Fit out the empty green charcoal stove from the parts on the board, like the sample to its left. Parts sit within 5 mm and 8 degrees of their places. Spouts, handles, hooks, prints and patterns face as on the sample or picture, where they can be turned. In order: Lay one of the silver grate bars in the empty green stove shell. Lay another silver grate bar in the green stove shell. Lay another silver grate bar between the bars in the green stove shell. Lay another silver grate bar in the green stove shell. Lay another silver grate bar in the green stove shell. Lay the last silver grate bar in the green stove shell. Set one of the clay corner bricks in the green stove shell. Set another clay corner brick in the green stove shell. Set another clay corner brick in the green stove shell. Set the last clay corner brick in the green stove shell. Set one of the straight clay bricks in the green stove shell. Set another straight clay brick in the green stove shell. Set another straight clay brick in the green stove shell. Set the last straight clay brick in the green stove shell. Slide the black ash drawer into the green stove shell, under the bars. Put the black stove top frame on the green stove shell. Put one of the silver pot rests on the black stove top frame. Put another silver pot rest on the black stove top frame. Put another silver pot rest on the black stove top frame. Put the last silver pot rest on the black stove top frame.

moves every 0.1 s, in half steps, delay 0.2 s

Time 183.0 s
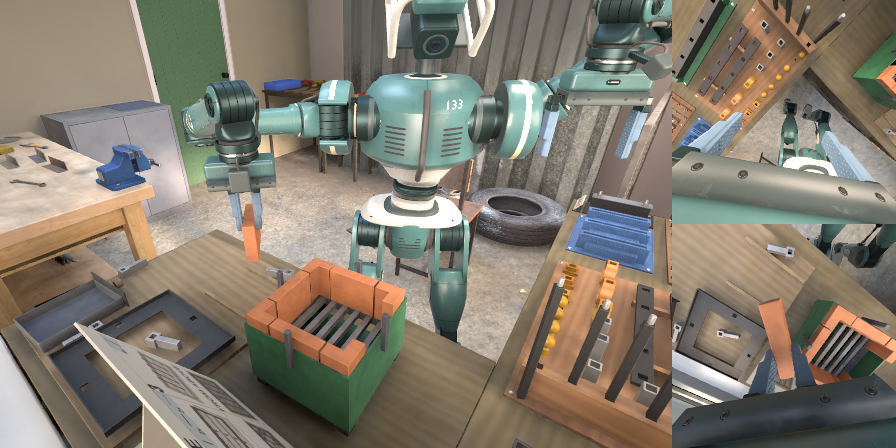C528 R459577390500600501599500511022e422546454 L598547393500600500401500515110e657495440

R589496432497538501500e557476419
R589500432498538499500e562486423
R587500431500538500500
R587498431500538500500
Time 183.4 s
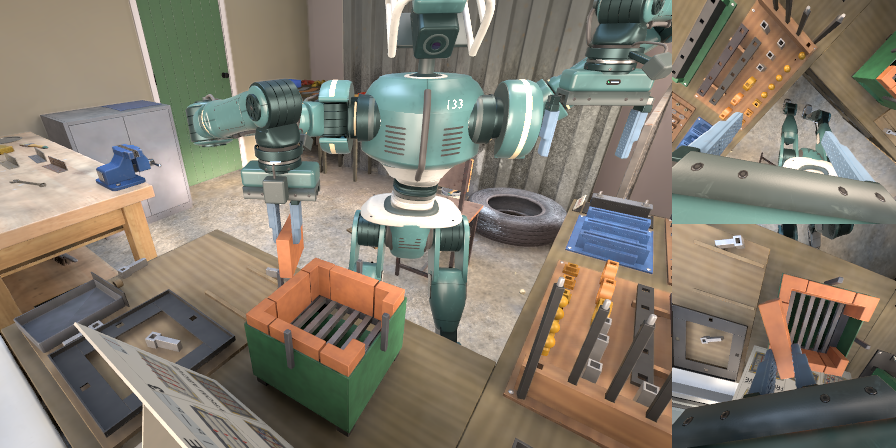C528 R477576375500600500599500483022e432541435 L598547393500600500401500515110e657495440

R589500432500536500500
R585500435500534500500
R571510446500530500500
R554522458498524499500
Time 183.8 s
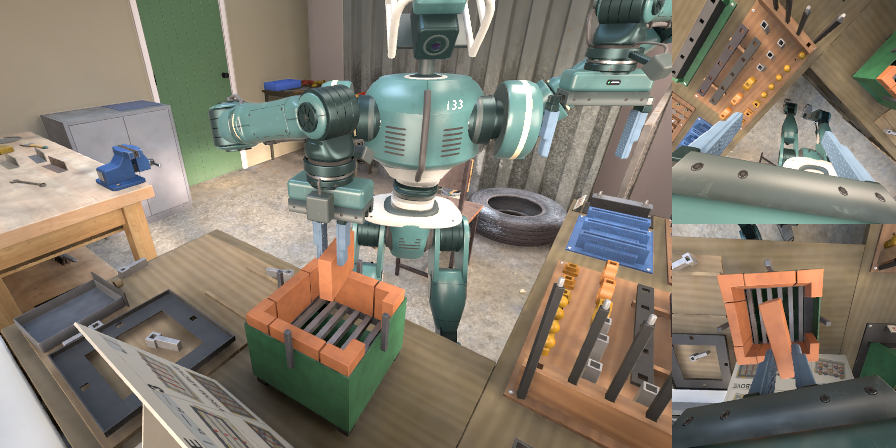C528 R496576361500600501591500458022e449539420 L598547393500600500401500515110e657495440

R529532477498514499500
R511536492
R501528498
R498516499500500500500
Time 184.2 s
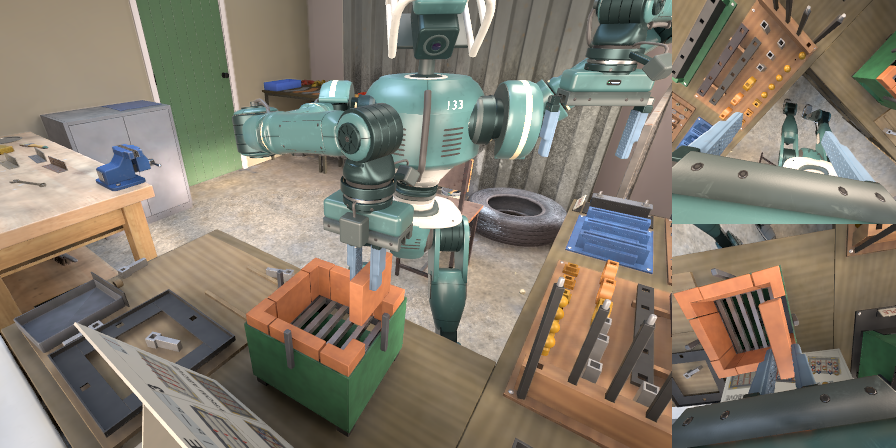C528 R506581353500600500583500445022e461540412 L598547393500600500401500515110e657495440

hold
hold
hold
hold
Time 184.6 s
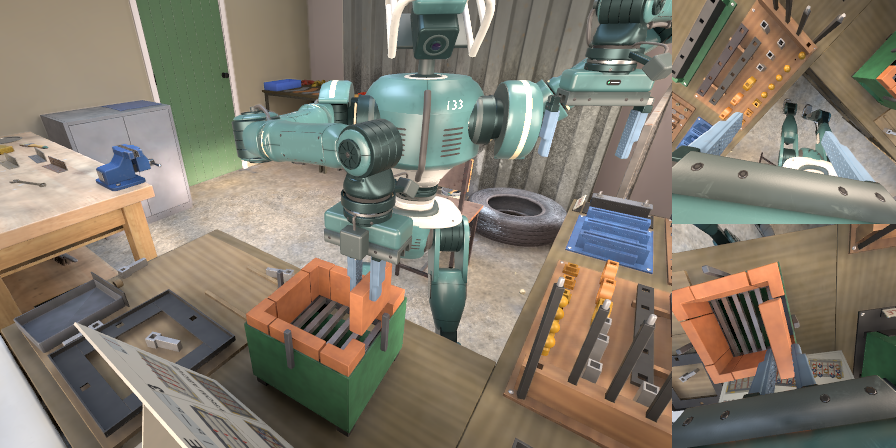C528 R506585353500600500583500445022e461542412 L598547393500600500401500515110e657495440

hold
R504504500
R507512499
R505522498
R503528499
R500544500
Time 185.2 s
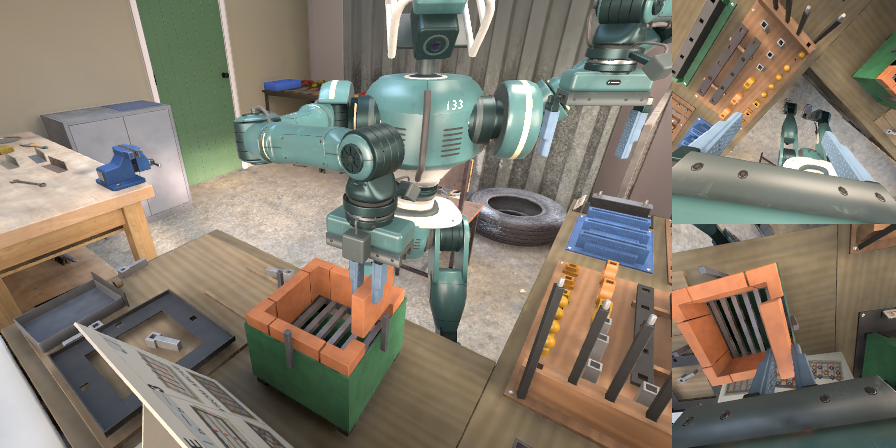C528 R506586353500600500583500445022e462542412 L598547393500600500401500515110e657495440

R499558502
R500560500
R502552501
R502538501
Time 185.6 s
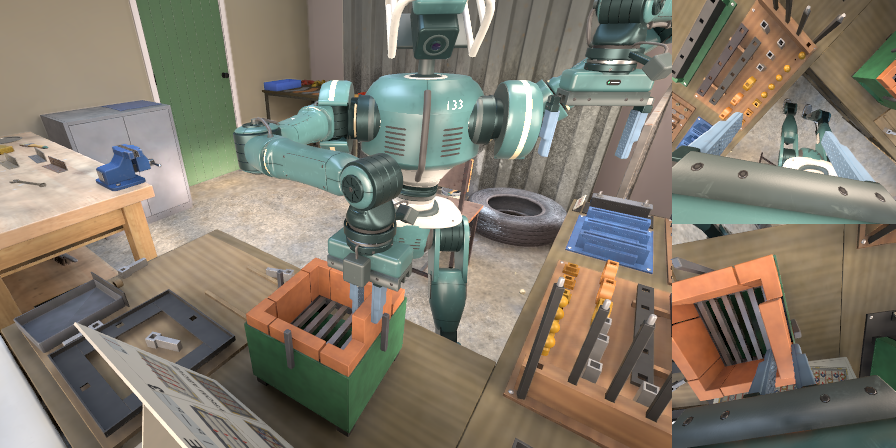C528 R507597352500600500583500445022e461547412 L598547393500600500401500515110e657495440

R503524499
R503514499
R503510499500500500510
R500504500500500500507
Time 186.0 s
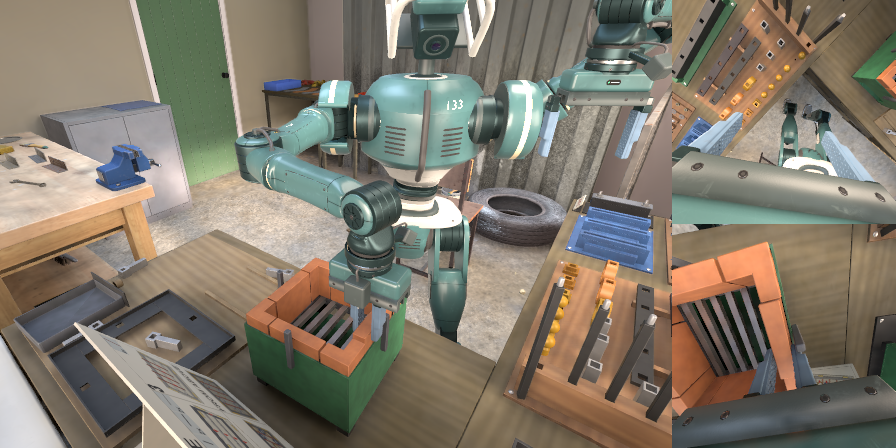C528 R507605352500600500583500445022e461551412 L598547393500600500401500515110e657495440

R500500500
hold
hold
hold
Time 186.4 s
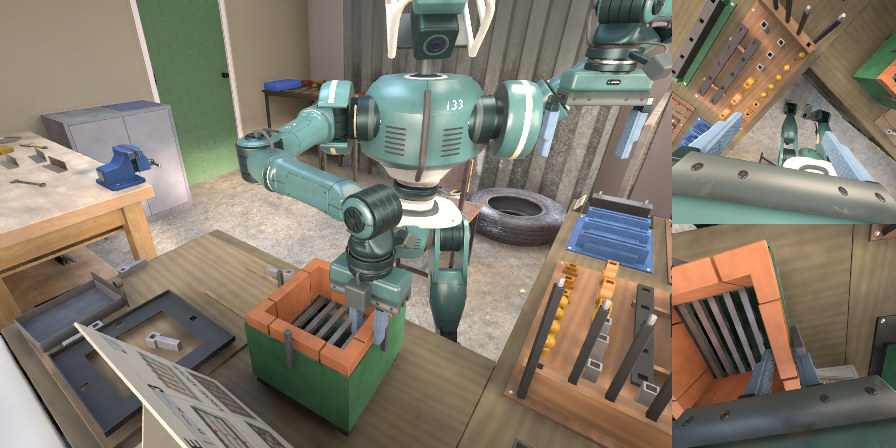C528 R507606352500600500583500445029e461552412 L598547393500600500401500515110e657495440

hold
R500486500
R500470500
R500450500
R500440500
R500442500
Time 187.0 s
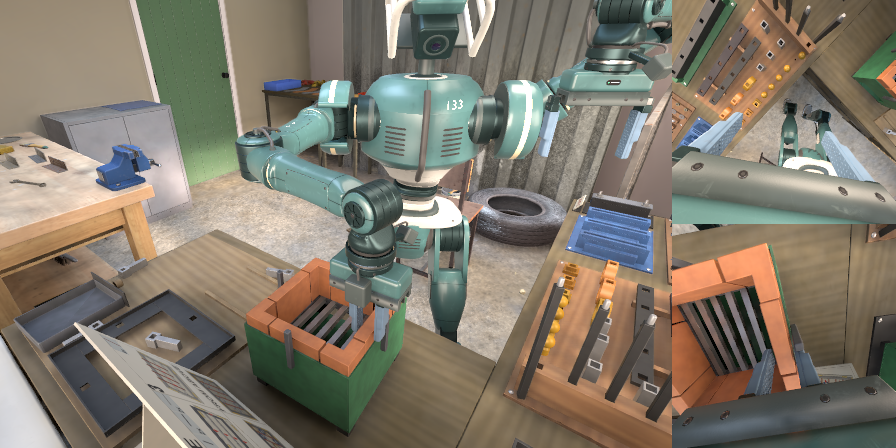C528 R507603352500600500583500445029e461551412 L598547393500600500401500515110e657495440

R500456500
R500472500
R500486500
hold
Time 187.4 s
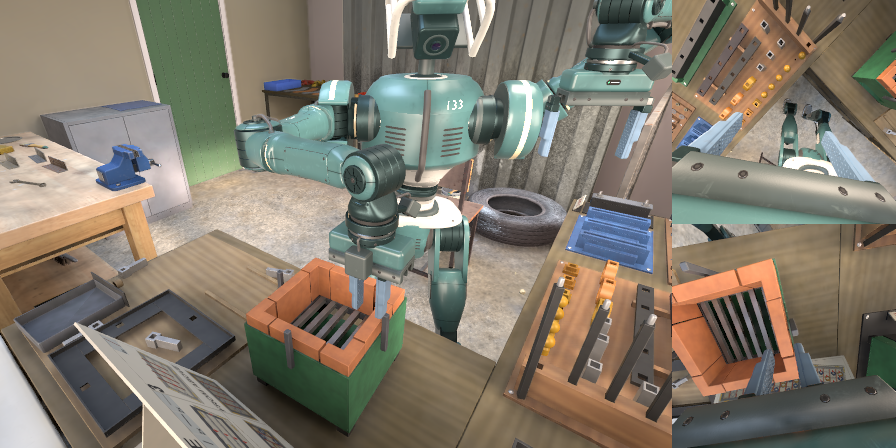C528 R507591352500600500583500445029e462545412 L598547393500600500401500515110e657495440

hold
R498500499500500500487
hold
R500500500
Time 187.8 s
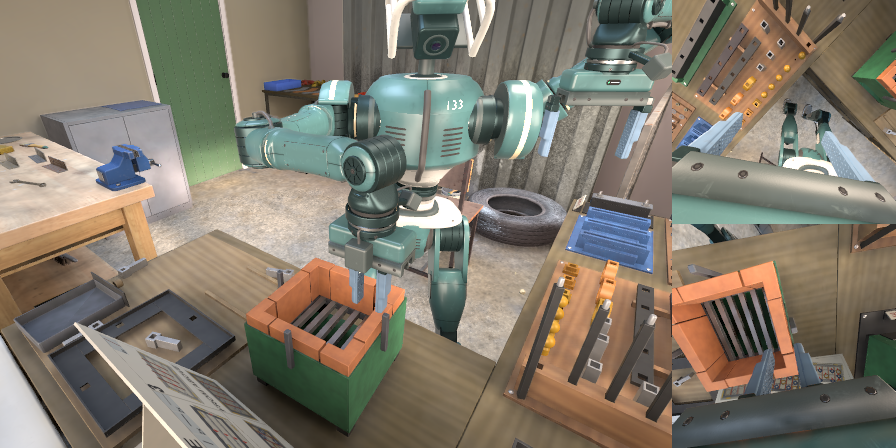C528 R507589352500600500583500445029e462544412 L598547393500600500401500515110e657495440

hold
hold
hold
B497498503
B490493513
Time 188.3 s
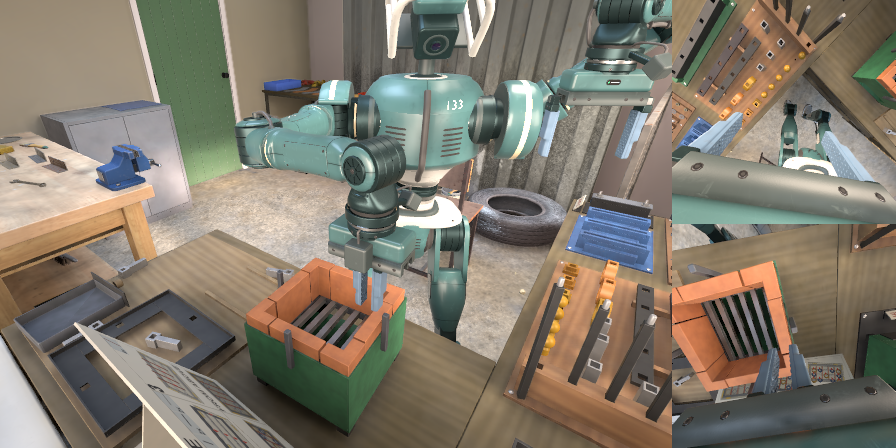C528 R507589352500600500583500445016e462544412 L598547393500600500401500515110e657495440

R499500502 B481485528
B472476542
B465470552
B460466558
